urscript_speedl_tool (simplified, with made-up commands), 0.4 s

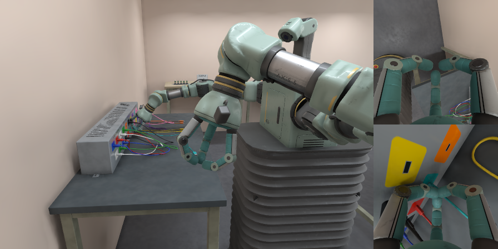R -321 437 1315, -62 78 -2, 78 62 0, 0, tips 0 -1 132, 6 7 132, -6 7 132. L 21 217 420, -35 93 -14, -85 -38 -36, 12, tips 0 14 132, 12 -7 132, -12 -7 133. Base. Camera 487, 0 30 95, 100 2 0

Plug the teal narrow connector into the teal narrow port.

right: speedl(in_tool([-0.001, 0.002, 0.000, 0.00, 0.00, 0.00]), a=5)
right: rq_move(219)
right: set_thumb([0.000, 0.000, 0.000])
right: set_index([0.000, 0.000, 0.000])
right: set_middle([0.000, 0.000, 0.000])
left: speedl(in_tool([0.001, 0.000, 0.000, 0.00, 0.00, 0.00]), a=5)
left: rq_move(232)
left: set_thumb([0.000, 0.000, 0.000])
left: set_index([0.000, 0.000, 0.000])
left: set_middle([0.000, 0.000, 0.000])
set_base([0.000, 0.000, -0.002])
